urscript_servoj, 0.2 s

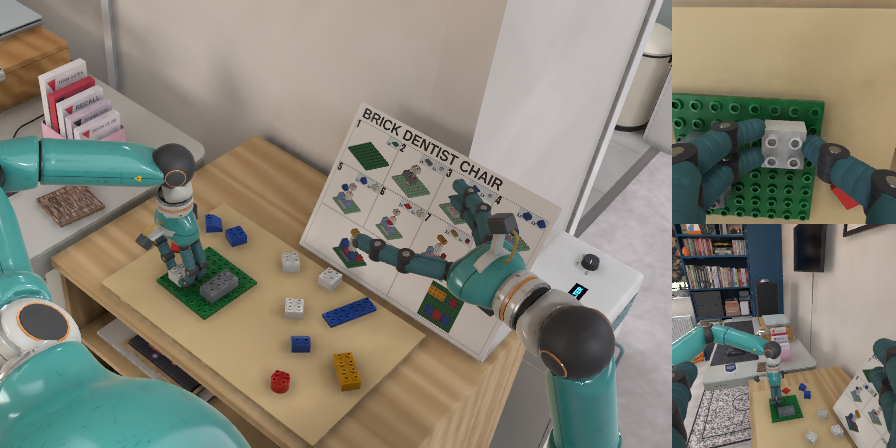R joints 95 49 24 125 100 -86 108, 389 -118 502, 31 95 -7, 95 -31 3, 126, tips 0 -75 146, 12 74 147, -12 74 147. L joints 98 92 -70 109 -84 80 123, 491 346 42, 0 -2 -100, 13 99 -2, 25, tips 0 21 144, 12 -21 146, -12 -21 146. Torso joints 327. Base. Camera -302 -397 1140, 65 36 -67, 55 -83 9
servoj([1.6548, 0.8614, 0.4143, 2.1815, 1.7489, -1.5064, 1.8914]) # right
rq_move(0) # right
set_thumb([0.000, -0.075, 0.146]) # right
set_index([0.012, 0.074, 0.147]) # right
set_middle([-0.012, 0.074, 0.147]) # right
servoj([1.7066, 1.6109, -1.2246, 1.8965, -1.4594, 1.3887, 2.1389]) # left
rq_move(204) # left
set_thumb([0.000, 0.021, 0.144]) # left
set_index([0.012, -0.021, 0.146]) # left
set_middle([-0.012, -0.021, 0.146]) # left
set_torso([0.327])
set_base([0.000, 0.000, 0.0000])

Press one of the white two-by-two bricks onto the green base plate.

servoj([1.7009, 1.6076, -1.2269, 1.8949, -1.4645, 1.3822, 2.1394]) # left
rq_move(234) # left
set_thumb([0.000, -0.004, 0.132]) # left
set_index([0.012, 0.000, 0.138]) # left
set_middle([-0.012, 0.000, 0.138]) # left
set_base([0.000, 0.000, -0.0003])
